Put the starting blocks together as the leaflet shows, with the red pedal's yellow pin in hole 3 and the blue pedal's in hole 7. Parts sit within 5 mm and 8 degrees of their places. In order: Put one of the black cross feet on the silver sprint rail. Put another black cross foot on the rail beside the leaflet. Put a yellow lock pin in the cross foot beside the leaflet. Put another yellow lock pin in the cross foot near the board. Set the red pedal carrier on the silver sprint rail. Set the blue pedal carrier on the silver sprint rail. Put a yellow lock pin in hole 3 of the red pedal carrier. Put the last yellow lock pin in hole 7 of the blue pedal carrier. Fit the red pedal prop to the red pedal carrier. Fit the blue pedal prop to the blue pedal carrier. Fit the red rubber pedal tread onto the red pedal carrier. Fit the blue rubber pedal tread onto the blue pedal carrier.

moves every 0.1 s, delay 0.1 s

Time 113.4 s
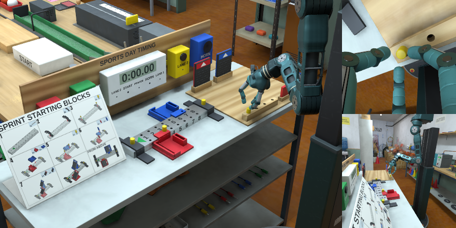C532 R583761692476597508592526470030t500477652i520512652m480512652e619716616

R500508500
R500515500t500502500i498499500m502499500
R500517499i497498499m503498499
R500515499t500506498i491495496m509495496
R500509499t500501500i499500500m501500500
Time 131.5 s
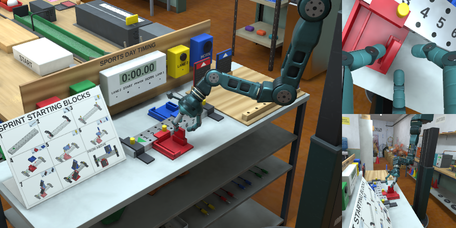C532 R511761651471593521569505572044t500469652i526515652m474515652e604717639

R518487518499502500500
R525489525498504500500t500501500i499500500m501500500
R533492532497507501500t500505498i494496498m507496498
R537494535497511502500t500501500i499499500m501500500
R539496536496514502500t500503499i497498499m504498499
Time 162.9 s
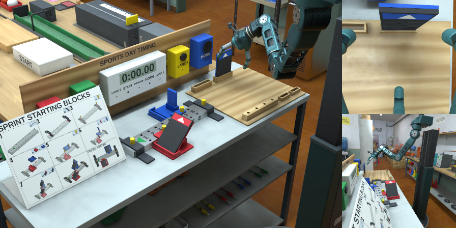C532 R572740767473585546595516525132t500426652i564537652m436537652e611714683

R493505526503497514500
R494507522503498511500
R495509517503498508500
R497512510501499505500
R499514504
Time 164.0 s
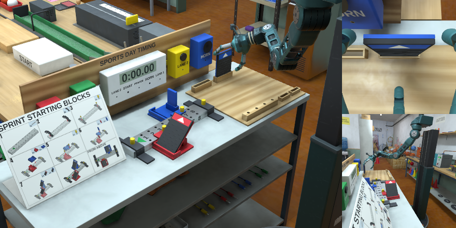C532 R568747778456577547590533530132t500426652i564537652m436537652e613709690

R500513500
R500517500501500500500
R500519500
R500520500
R500519500t500507500i497498500m503498500
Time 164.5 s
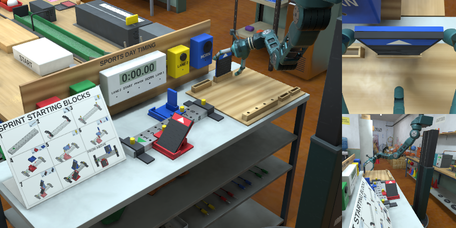C532 R568755778456576548590533530132t500426652i564537652m436537652e613709691

R500517500t500512500i492495500m508495500
R500514500t500513500i489494500m511494500
R500508500i490494500m510494500
Rt500498501i496498501m504498501
Rt500504502i488493502m509495502
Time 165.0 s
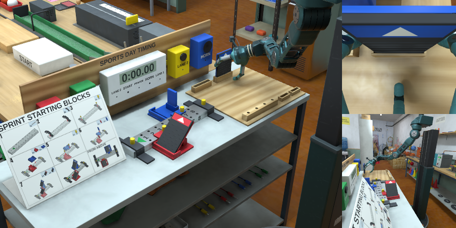C532 R568761778456576548590533530111t500436652i557533652m447531652e613708692

Rt500512502i480488501m516491501
R499501500t500514501m516491500
Rt500522499i477486498m517490497
R499501501t500525498i475485497m513493496
R499501501i475485497
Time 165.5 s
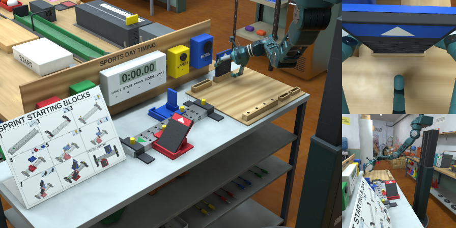C532 R568761778456576549590532530092t500436653i553531653m467519652e613708692

Rt500521499i474484497m503498499
R500499500
R499496499
R499492500
R499486500t500520499i473483497
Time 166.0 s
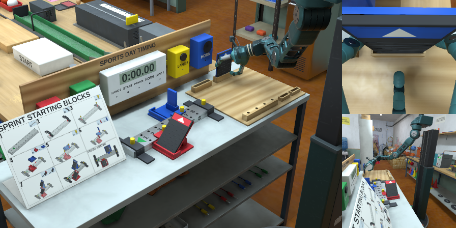C532 R568761779456576548590533530088t500438653i554531653m472516650e613708692

R500482500i473483497
R501482499i473483497
R501485500i473483497
R500491500i474483497
Ri474483497
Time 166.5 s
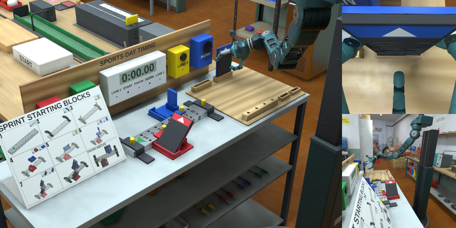C532 R568753779457576548590532530087t500438653i554531653m472516650e613709691

Ri474483497
Ri474483497
R501497499i474483497
R500491495i474483497
R498484491502499499500i474483497
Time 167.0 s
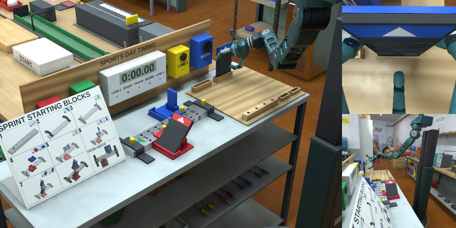C532 R568752778457576548590532530087t500439653i554531653m472516650e613710690

R496476484505496496500i474483497
R495470478510493494500i474483497
R494470476519491493500i474483497
R494473477526489491500i474483497
R495475479528488489500i474483497
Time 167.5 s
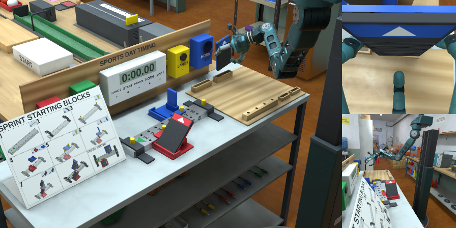C532 R565738769458569559588515545087t500438653i554531653m472516650e612718677

R496477481527488487500i474483497
R496479482527488486500i474483497
R496480483528489486500i474483497
R495480483527490484500i474483497
R495479482526490482500i474483497
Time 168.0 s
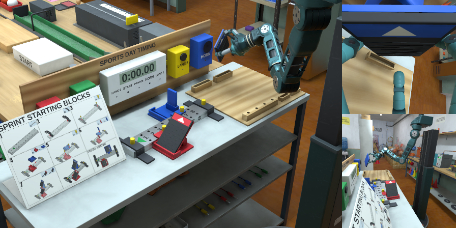C532 R563726759457543580573464558087t500438652i554531653m472516650e611724663

R495478481524490481500i474483497
R495478479523491479500i474483497
R493478478522491478500i475483497
R491478476522491478500i475483497
R489480474520490477500i475483497
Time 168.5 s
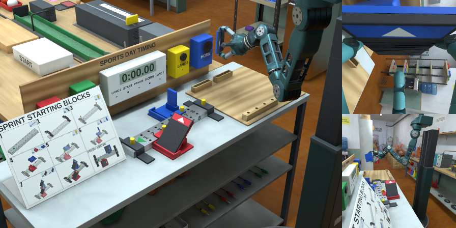C532 R559714748454522586539418542088t500438652i554531653m472516650e610726655

R488481471519489476500i475483497
R486484470518489475500i475482497
R483487469517488475500i475482497
R481490469516487476500i475482497
R479494469516486476500i475482497
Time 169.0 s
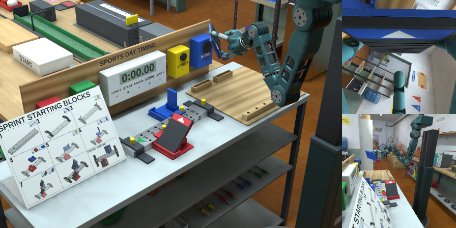C532 R551705731444516581489401512088t500438652i554531653m472516650e607727650

R476497470517485477500i475482497
R473499472518485478500i475482497
R471501474519485478500i475482497
R470503477519485478500i475482497
R470506480518485478500i475482497
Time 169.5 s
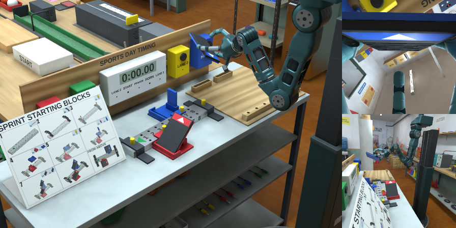C532 R538704717431518570452416475088t500438652i554531653m472516650e605727645

R470509483517486477500i475482497
R472512486515486475500i475481497
R474514488514487474500i475481497
R477515491511487473500i475481497
R479515493508488471500i476481497
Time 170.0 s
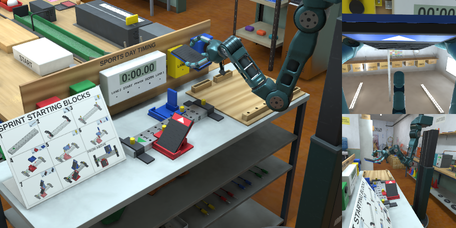C532 R520712707426536557433462436088t500438652i554531653m472516650e598726644

R481515494507488471500i476481497
R482515495506487471500i475481497
R483515496505486471500i475481497
R484515497503486471500i476481497
R485515497501485471500i476481497
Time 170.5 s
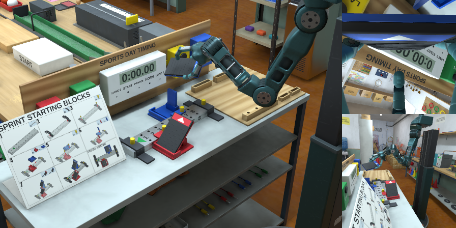C532 R510722704442568546443507418088t500438652i554531653m472516650e584721647

R485515497500484471500i476481497
R486515498498484472500i476480497
R486515498497484472500i476480497
R485515498496482473500i476480497
R484517498495481474500i476480497
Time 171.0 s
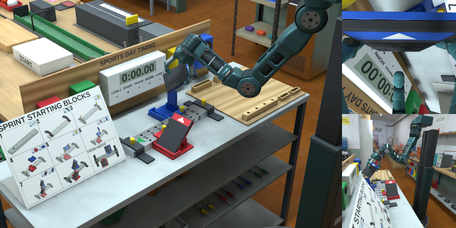C532 R504731702472590532476526406088t500438652i554531653m472516650e572714650

R482520498494481474500i476480497
R479523497493482476500i476480497
R478527496494485482500t499520499i476480497
R478531496496488487500t499520499i476480497
R483529496497492493500t499520499i476480497
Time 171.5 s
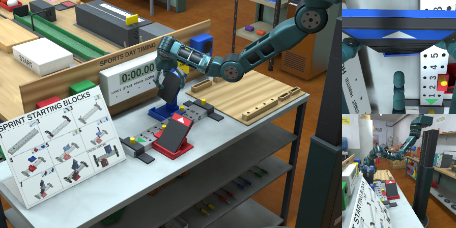C532 R494743701508598517520515403088t500438652i554531653m472516650e556700655

R489523497499496498500t499520499i476480497
R494514498t499520499i476480497
R498505499t499520499i476480497
Rt499520499i476480497
Rt499520499i476480497
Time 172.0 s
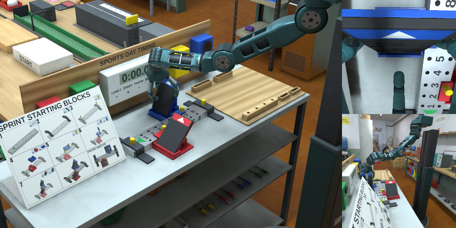C532 R488754699513598516528511405088t500438652i554531653m472516650e549691656

Rt499520499i476480497
R501498500498500501500t499520499i476479497
R501497499495500503500t499520499i476479497
R502500500495500503500t499520499i476479497
R502506500t499520499i476479497
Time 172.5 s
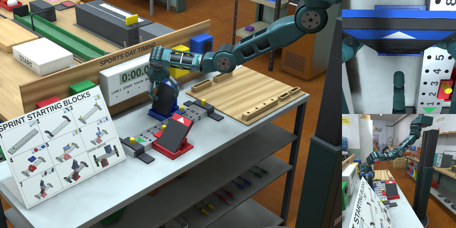C532 R488754699510599511528508404087t500438652i554531653m472516650e551694657

R501508500499500501500t499520499i476479497
R500508500t499520499i476479497
R501508501498500502500t499520499i477479497
R502506502496500504500t499520499i477479497
R502503502496500504500t499520499i477479497
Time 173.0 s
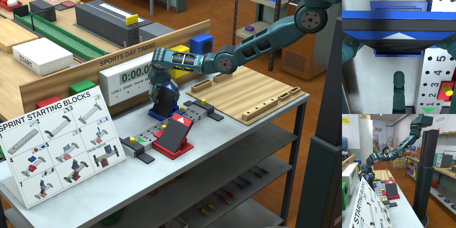C532 R489759699507600507528505404088t500438652i554531653m472516650e553695658

Rt499520499i477479497
Rt499520499i477479497
Rt499520499i477479497
Rt499519499i476481497
R500500499t500509500i489490500
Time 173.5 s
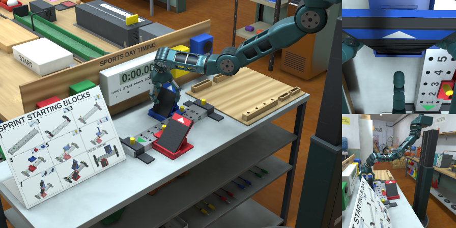C532 R489760699504600504528503404088t500438652i554531653m472516650e554696658

Rt500499500i500500501
Ri501500500m499501500
Rt500499500i501500500m498501500
R500500500t500499500m497502500
Rt500498500i501501500m497502500
